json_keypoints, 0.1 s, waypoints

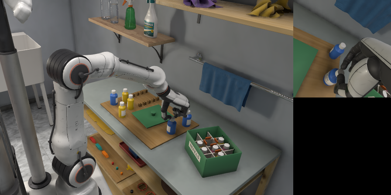R 585 146 95, 0 0 -100, 100 -9 0, 5, tips 24 46 155, 26 84 157, 9 62 103, -14 57 92, -30 56 83. Base. Camera -40 -658 787, 44 75 -50, 88 -48 4
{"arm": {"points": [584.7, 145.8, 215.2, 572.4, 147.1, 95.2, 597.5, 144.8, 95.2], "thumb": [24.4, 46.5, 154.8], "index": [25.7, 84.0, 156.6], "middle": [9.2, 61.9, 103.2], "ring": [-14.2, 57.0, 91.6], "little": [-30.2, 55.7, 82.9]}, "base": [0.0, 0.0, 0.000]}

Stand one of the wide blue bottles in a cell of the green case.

{"arm": {"points": [584.5, 145.9, 215.5, 574.7, 147.0, 95.5, 595.1, 145.1, 95.6], "thumb": [26.4, 64.5, 146.8], "index": [28.7, 68.5, 148.6], "middle": [9.2, 61.7, 96.7], "ring": [-14.1, 57.0, 86.4], "little": [-29.2, 56.8, 78.9]}, "base": [0.4, -0.8, 0.000]}
